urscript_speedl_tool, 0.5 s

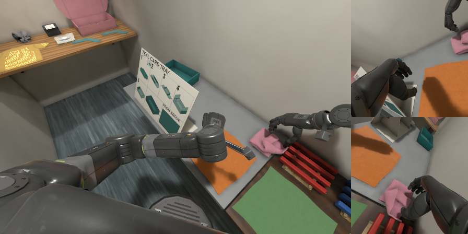R 452 537 313, 7 99 -8, -60 11 79, 57, tips 15 11 124, 21 83 125, 4 84 125, -12 83 121, -27 85 109. L 149 489 308, 3 96 28, -38 27 -88, 40, tips 15 -19 124, 21 -74 125, 4 -75 125, -13 -75 121, -27 -76 109. Base. Head 14 52. Camera 1442, 0 79 61, 100 0 0

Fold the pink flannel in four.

speedl(in_tool([0.002, 0.065, 0.008, 0.12, -0.01, 0.02]), a=5) # right
rq_move(145) # right
set_thumb([0.000, 0.010, 0.000]) # right
set_index([0.000, -0.015, 0.000]) # right
set_middle([0.000, -0.015, 0.000]) # right
set_ring([0.000, -0.015, 0.000]) # right
set_little([0.001, -0.015, 0.000]) # right
speedl(in_tool([0.000, 0.000, 0.000, 0.00, 0.00, 0.00]), a=5) # left
rq_move(150) # left
set_thumb([0.000, 0.000, 0.000]) # left
set_index([0.000, 0.000, 0.000]) # left
set_middle([0.000, 0.000, 0.000]) # left
set_ring([0.000, 0.000, 0.000]) # left
set_little([0.000, 0.000, 0.000]) # left
set_base([0.000, 0.000, 0.000])
set_head([0.00, 0.00])
